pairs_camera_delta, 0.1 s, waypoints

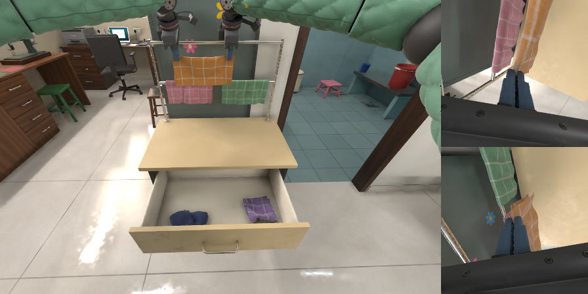R 36 -369 727, -1 41 91, 2 91 -41, 2. L -177 -364 723, -2 42 91, 3 91 -41, 2. Base. Head 0 39. Camera 1361, 0 -77 -64

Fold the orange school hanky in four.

R: position x=+9 y=+13 z=+10 rotation rx=+2.8 ry=-0.4 rz=+0.1 grip=-2 | L: position x=+10 y=+13 z=+10 rotation rx=-4.4 ry=+0.2 rz=+0.0 grip=-1 | base forward=+0 left=+0 turn_left=+0.0
